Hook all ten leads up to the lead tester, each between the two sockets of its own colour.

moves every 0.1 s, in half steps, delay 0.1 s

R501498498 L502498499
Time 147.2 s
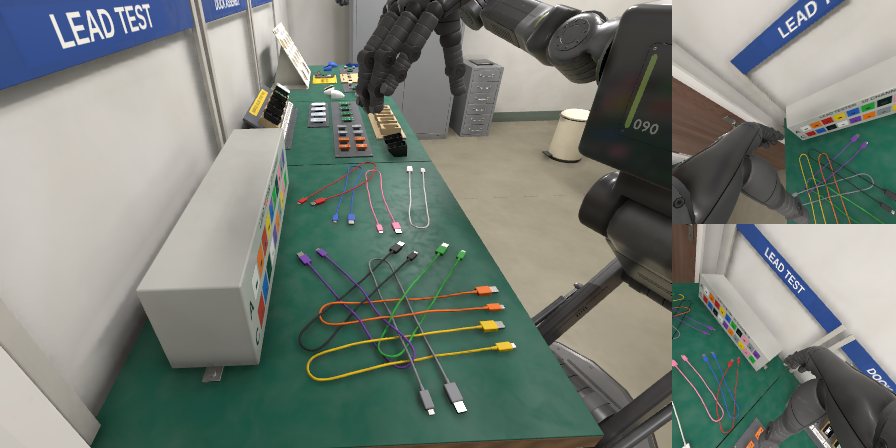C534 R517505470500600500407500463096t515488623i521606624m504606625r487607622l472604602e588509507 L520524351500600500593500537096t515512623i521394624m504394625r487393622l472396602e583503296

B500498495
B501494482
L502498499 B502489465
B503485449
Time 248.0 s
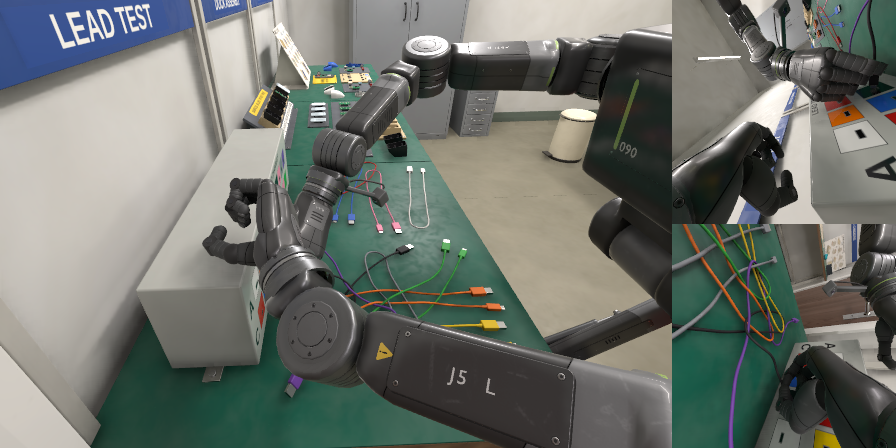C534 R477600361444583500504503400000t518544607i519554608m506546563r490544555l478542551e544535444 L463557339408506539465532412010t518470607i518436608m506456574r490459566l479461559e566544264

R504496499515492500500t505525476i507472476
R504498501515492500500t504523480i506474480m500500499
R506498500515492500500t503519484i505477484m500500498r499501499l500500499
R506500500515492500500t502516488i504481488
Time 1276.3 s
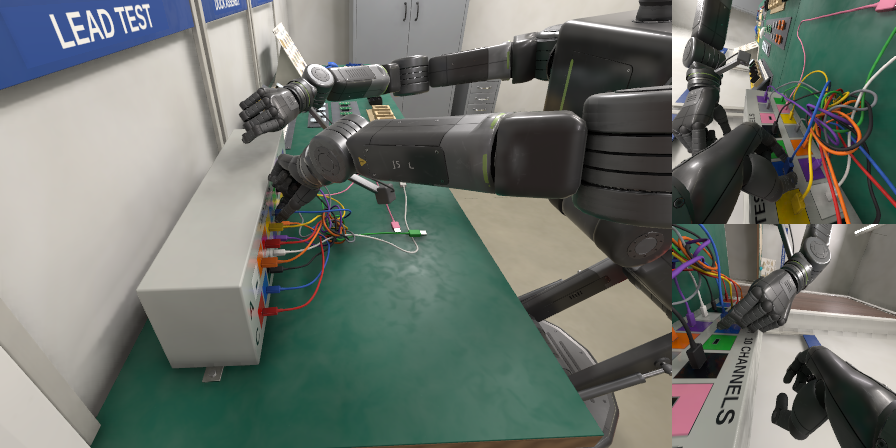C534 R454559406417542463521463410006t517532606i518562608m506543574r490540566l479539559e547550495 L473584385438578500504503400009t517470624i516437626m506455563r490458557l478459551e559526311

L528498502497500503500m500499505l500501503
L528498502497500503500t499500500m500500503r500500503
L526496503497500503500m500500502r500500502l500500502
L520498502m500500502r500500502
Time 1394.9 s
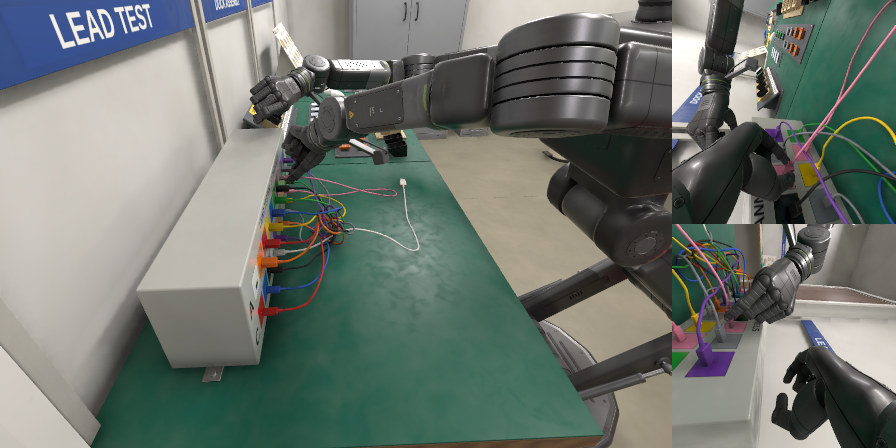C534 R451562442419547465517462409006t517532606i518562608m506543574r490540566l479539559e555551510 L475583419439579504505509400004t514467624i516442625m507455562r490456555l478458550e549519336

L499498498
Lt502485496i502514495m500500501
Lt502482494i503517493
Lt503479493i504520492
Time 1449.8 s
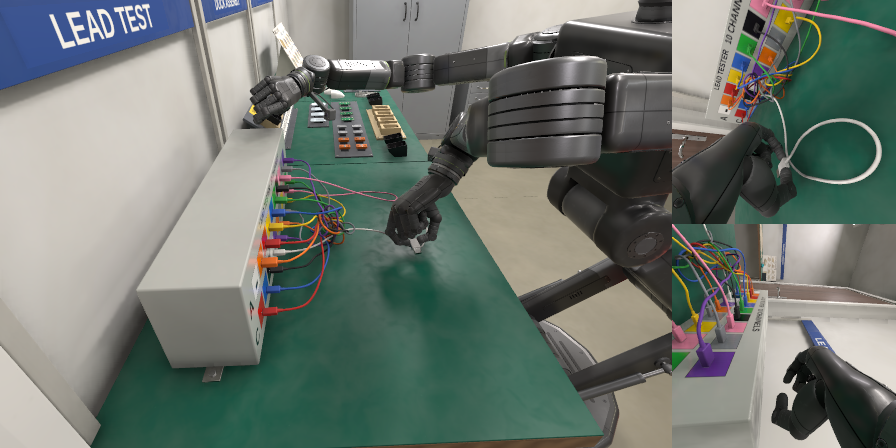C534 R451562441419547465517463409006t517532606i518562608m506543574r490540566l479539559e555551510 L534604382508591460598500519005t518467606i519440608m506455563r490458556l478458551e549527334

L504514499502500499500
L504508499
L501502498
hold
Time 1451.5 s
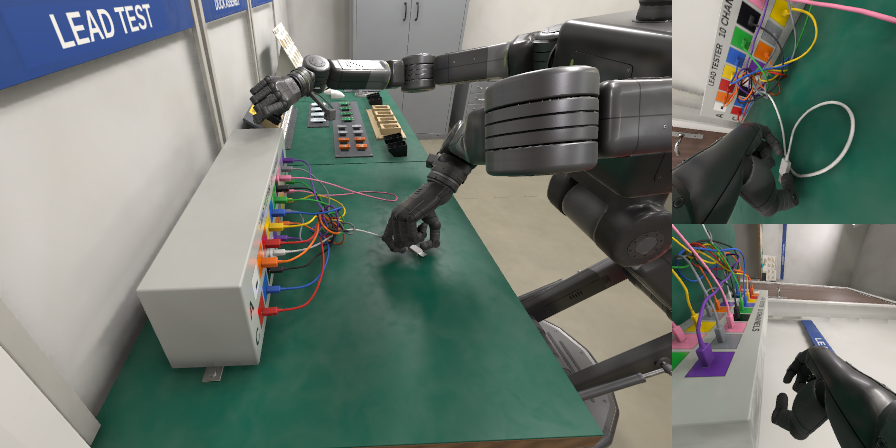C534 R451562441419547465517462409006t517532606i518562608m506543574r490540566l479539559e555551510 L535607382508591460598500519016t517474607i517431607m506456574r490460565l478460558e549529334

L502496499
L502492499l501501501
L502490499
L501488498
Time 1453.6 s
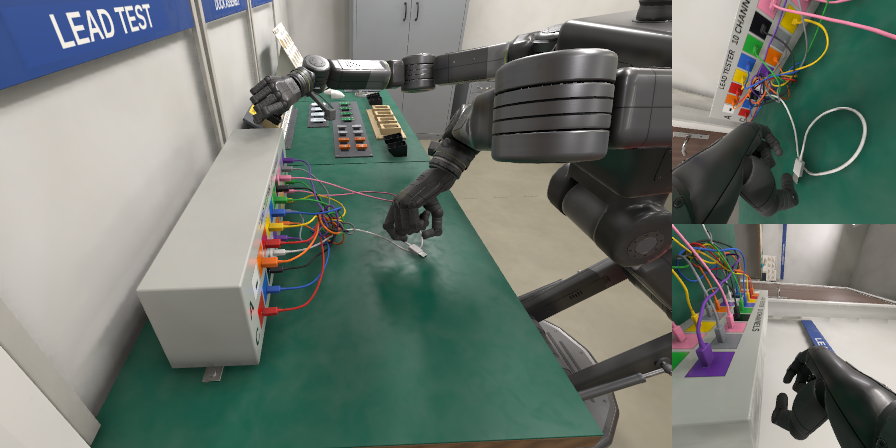C534 R451562442419547465517462409006t517532606i518562608m506543574r490540566l479539559e555551510 L535600382508591460598500519015t517474607i517431607m506456574r490460566l479461560e549525333

Lt501506509i498492511
Lt502520516i498478517
Lt501531515i499471513
Lt498529507i500477505
Li501486499
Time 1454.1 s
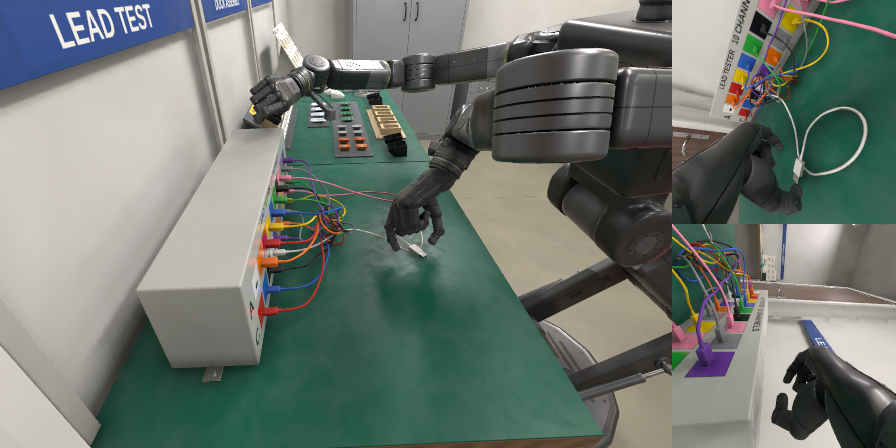C534 R451562441419547465517462409006t517532606i518562608m506543574r490540566l479539559e555551510 L535600382508591460598500519046t519494623i515408625m506456574r490460566l479461560e549525333

Lt497508499
hold
hold
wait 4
L501496502498490501500t500495501i500501500e496482522
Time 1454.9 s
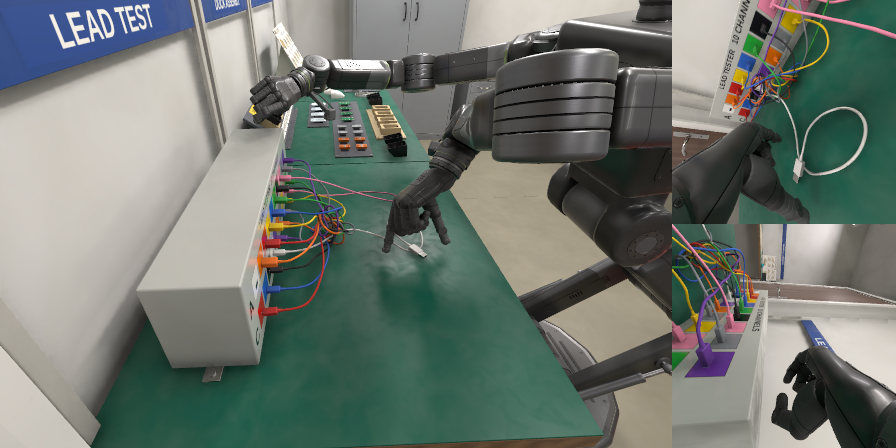C534 R451562441419547465517462409006t517532606i518562608m506543574r490540566l479539559e555551510 L535600382508591460598500519071t515512623i515396624m506456574r490460566l479461560e549525333

L499494502496480499500t500489501i499507501e494472535
L495490506494472500500t500485501i499511501
L498488507493466498500t500487500i500509499
L498488507493464498500t500488500e493506538
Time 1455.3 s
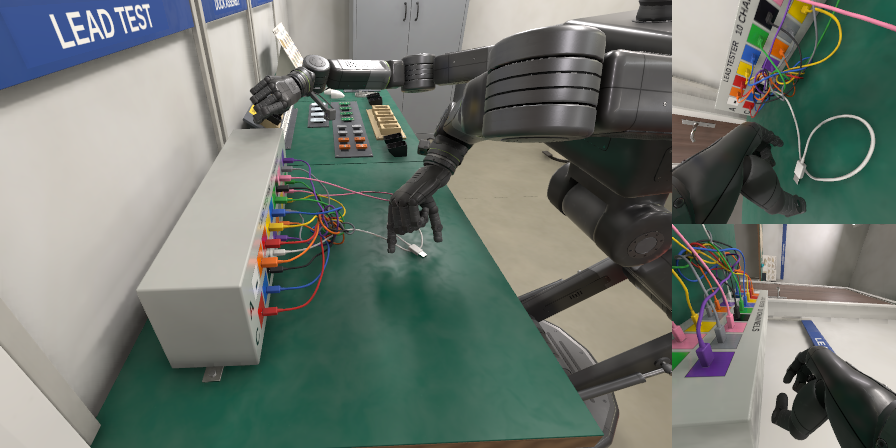C534 R451562442419547465517462409006t517532606i518562608m506543574r490540566l479539559e555551510 L534599382514590459594500533052t515499624i515407627m506456574r490460566l479461560e548521338

L498488507491464498500t500487500i500507499e494494542
L495490506492464500500t500487500i500511500e496480543
L495490506494466500500t500489500i500514500e499476544
L497492505496474499500t500491500i500512500e500480535
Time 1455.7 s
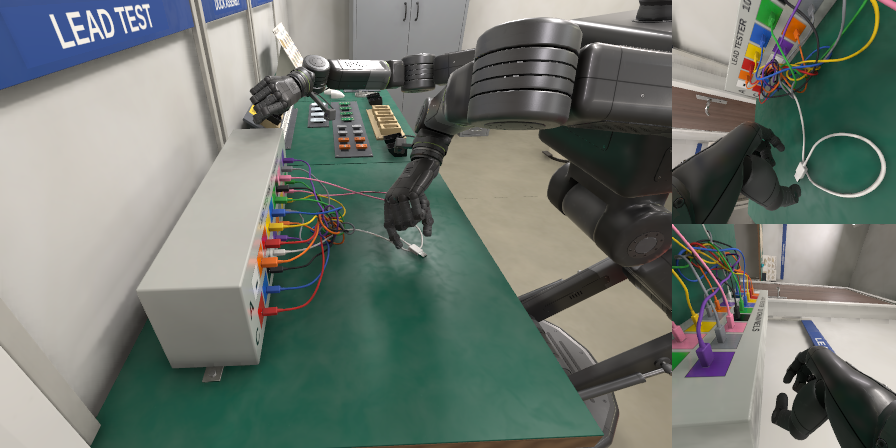C534 R451562441419547465517462409006t517532606i518562608m506543574r490540566l479539559e555551510 L534597384525588459583502556031t515483624i515418625m506456574r490460566l479461560e547521346

L499492502496482499500t500492500i500512500e501486523
L500498500498490499500t500499500i500504500e500492515
L501500498t502479494i503523494m500500498r500500498l500500498
L501502498t500498500i500503500m500500501r500500499l500499500
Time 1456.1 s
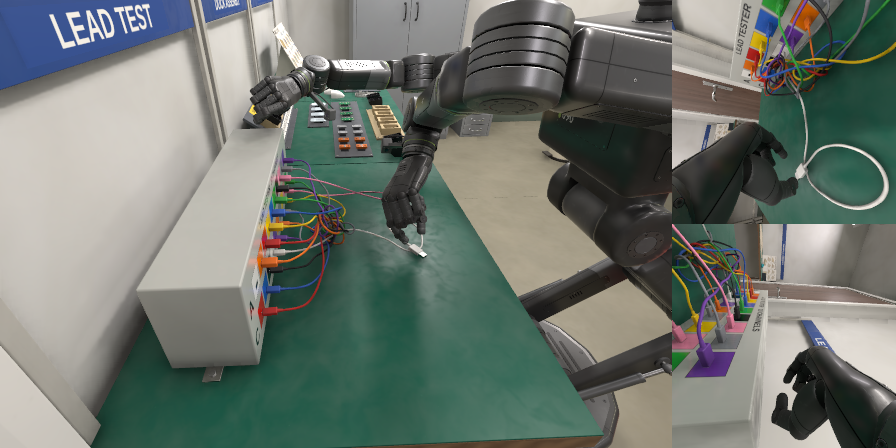C534 R451562441419547465517462409006t517532606i518562608m506543574r490540566l479539559e555551510 L533597385531586460576502565018t515476624i515430625m506456574r490460566l479461560e547517351

L502502499t501489497i501511497m499500500l500500499
L502504499t503476490i504522490m500500498r500500498l500500498
L502504499t500498500i500502500m500501500r500500501l500501500
L501504498t499513504i498486505m500500501l500500501
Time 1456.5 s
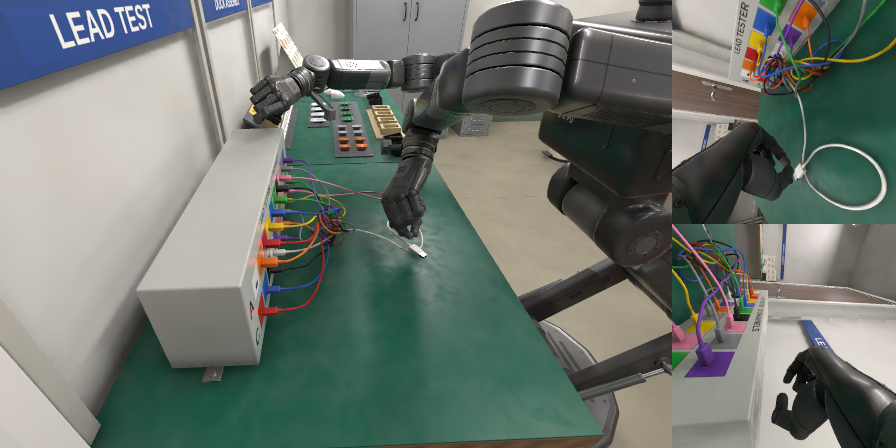C534 R451561441419547465517462409006t517532606i518562608m506543574r490540566l479539559e555551510 L533597385531586460576502565000t516460620i517448621m506456573r490460565l479461558e547518352

Lm500500502
L503502497t499509502
L504504499
L502504499
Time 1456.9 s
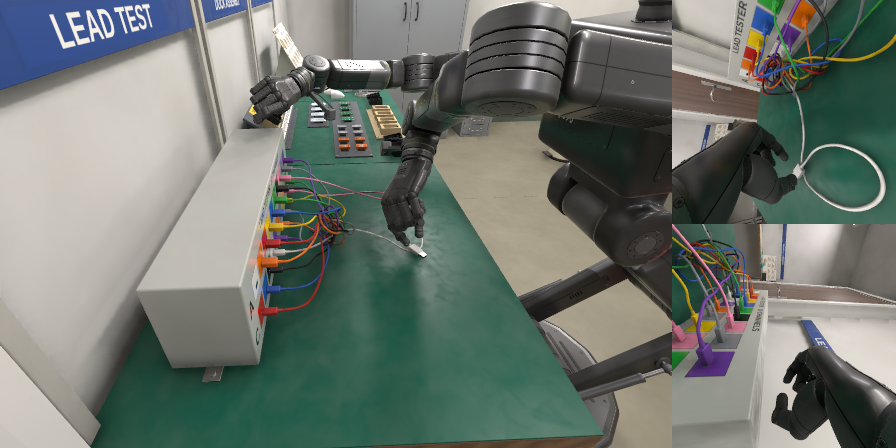C534 R451562442419547465517462409006t517532606i518562608m506543574r490540566l479539559e555551510 L533598385531586460576502565012t515472624i515434625m506456574r490460566l478461559e547518352

L502504499
L501502498
L501502498
L501502498
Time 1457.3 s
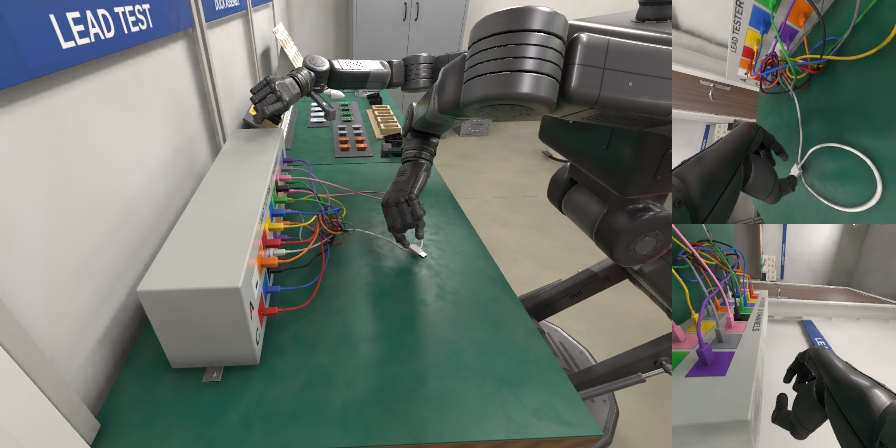C534 R451562442419547465517462409006t517532606i518562608m506543574r490540566l479539559e555551510 L533599385531586460576502564013t515473624i515434626m506456574r490460566l478461559e547519352

L501504498
L502504499
L502502499
hold
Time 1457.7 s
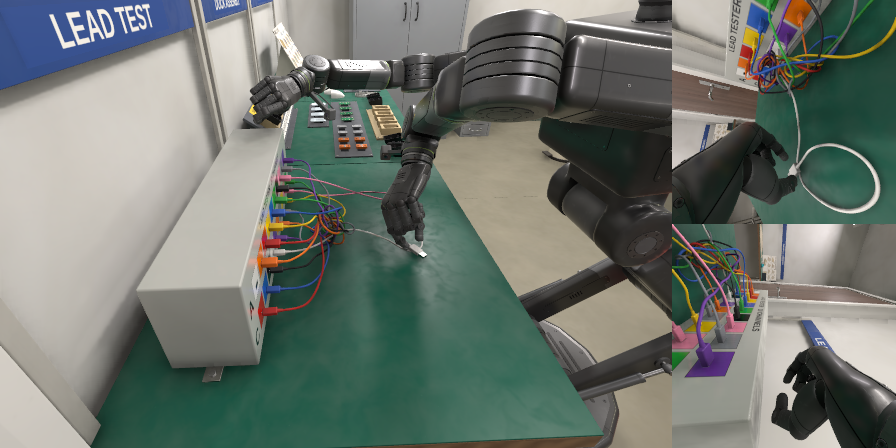C534 R451562441419547465517462409006t517532606i518562608m506543574r490540566l479539559e555551510 L533601385531586460576502564013t515473624i515434626m506456574r490460566l478461559e547520352

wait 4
L502506499498500499500
L502512501495500497500
L502514501495500497500
L502510501
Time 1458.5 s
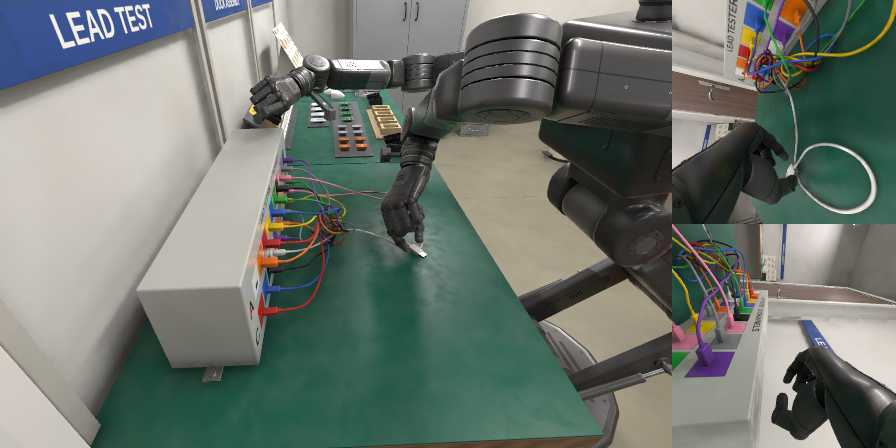C534 R451562441419547465517462409006t517532606i518562608m506543574r490540566l479539559e555551510 L533602385532585459576503564013t515473624i515434626m506456574r490460566l478461559e547521353

L504506499
L503504497
L503502495
L503500497
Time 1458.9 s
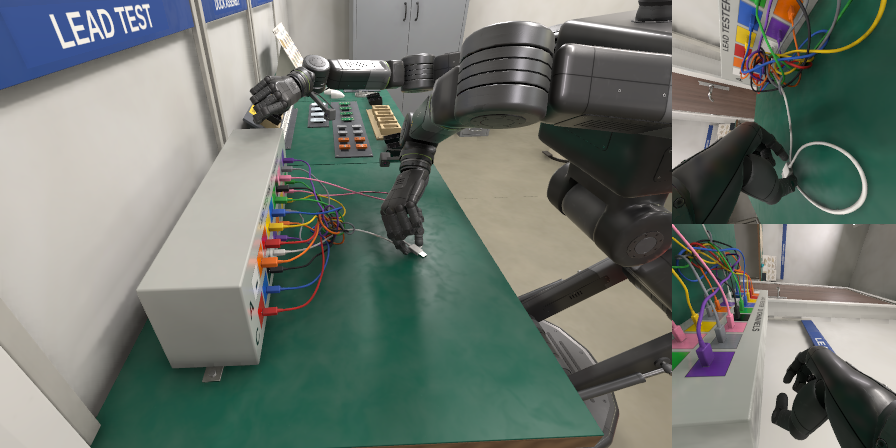C534 R451562442419547465517462409006t517532606i518562608m506543574r490540566l479539559e555551510 L534604385532585458576503564013t515473624i515434626m506456574r490460566l478461559e546523354

hold
L503500497
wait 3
L503500495500492500500
L503500495500486500500
L503500495
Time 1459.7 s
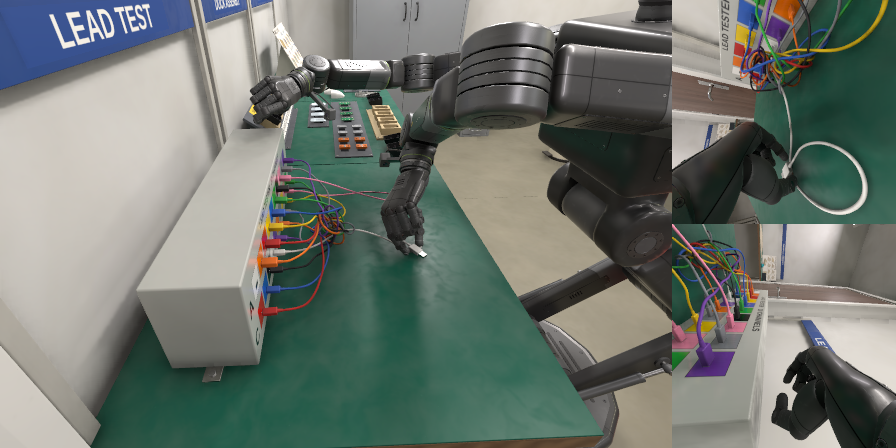C534 R451562442419547465517462409006t517532606i518562608m506543574r490540566l479539559e555551510 L534604385533585459575503566013t515473624i515434626m506456574r490460566l478461559e546523354

hold
hold
Lt500494500i500505500
L503500497
Li500506500
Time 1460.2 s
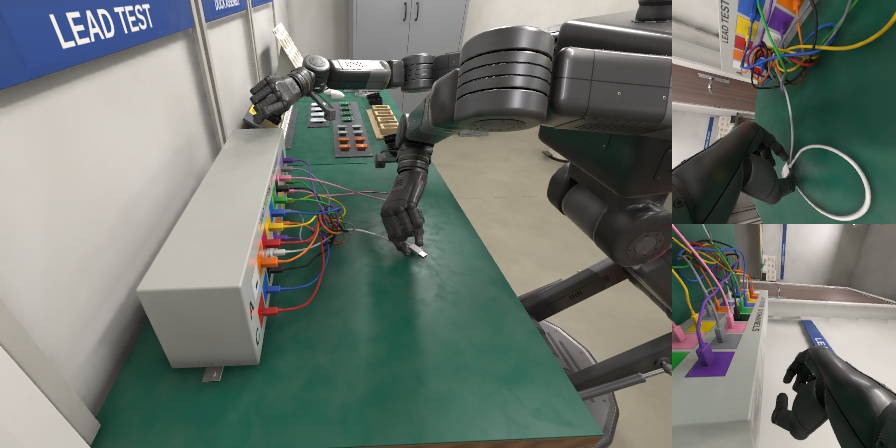C534 R451562442419547465517462409006t517532606i518562608m506543574r490540566l479539559e555551510 L534604385535585460572503569012t515472624i515435626m506456574r490460566l478461559e546523354

Lt501494500i501506500
Lt501494500i501506500
Lt501498499i500502499
Lt502486496i502514496m500500499r500500499
